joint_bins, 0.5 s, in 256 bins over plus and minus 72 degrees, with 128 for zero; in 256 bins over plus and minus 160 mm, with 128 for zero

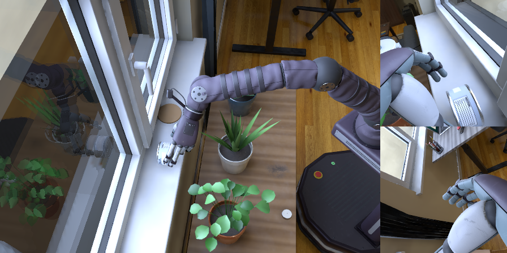R joints 43 -37 60 133 39 12 73, 491 -74 500, 62 73 -28, 60 -68 -43, 114, tips 15 -24 137, 21 109 141, 4 109 141, -13 110 136, -28 111 118. L joints 44 24 -15 62 134 -55 -75, 406 834 331, 28 29 -91, 72 -70 0, 94, tips 15 12 140, 24 -97 140, 6 -97 140, -9 -32 70, -22 -31 62. Torso joints 542. Camera -222 1133 1437, 49 -30 -82, -59 -81 -5

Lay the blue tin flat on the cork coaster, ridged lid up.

128 128 128 128 128 128 128 255 128 128 128 128 128 128 128 128 128 128 128 128 128 128 128 130 136 128 124 128 131 130 209 128 129 128 128 129 128 129 128 128 127 128 128 128 128 129 128
